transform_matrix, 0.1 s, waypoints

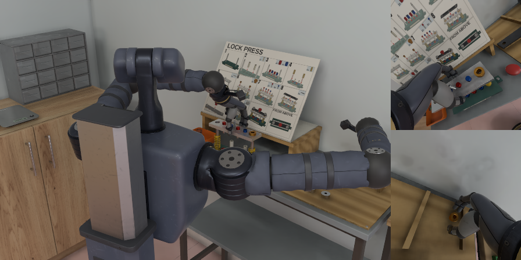R 587 -529 827, 0 0 -100, 85 -53 0, 44, tips 15 17 124, 24 77 125, 6 76 125, -10 40 66, -21 39 59. L 503 -57 935, 0 0 -100, -96 30 0, 49, tips 15 -14 124, 25 -78 125, 6 -78 125, -10 -42 56, -22 -42 51. Base. Camera -777 -562 1561, 81 42 -42, 46 -89 -1
right matrix: 0.532 0.847 -0.002 0.587 0.847 -0.532 0.000 -0.529 -0.001 -0.002 -1.000 0.827; gripper: 0.044; thumb: 0.015 0.017 0.124; index: 0.024 0.077 0.125; middle: 0.006 0.076 0.125; ring: -0.010 0.040 0.066; little: -0.021 0.039 0.059
left matrix: -0.295 -0.955 -0.003 0.503 -0.955 0.295 -0.002 -0.057 0.003 0.003 -1.000 0.935; gripper: 0.049; thumb: 0.015 -0.014 0.124; index: 0.025 -0.078 0.125; middle: 0.006 -0.078 0.125; ring: -0.010 -0.042 0.056; little: -0.022 -0.042 0.051
base: 0.000 0.000 0.000

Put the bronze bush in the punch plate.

right matrix: 0.528 0.849 0.005 0.587 0.849 -0.528 -0.004 -0.530 -0.001 0.006 -1.000 0.827; index: 0.024 0.076 0.125
left matrix: -0.296 -0.955 -0.001 0.503 -0.955 0.296 -0.003 -0.057 0.003 0.000 -1.000 0.931; gripper: 0.036; thumb: 0.019 -0.058 0.110; index: 0.023 -0.056 0.120; middle: 0.005 -0.056 0.118; ring: -0.010 -0.041 0.057; little: -0.021 -0.041 0.051
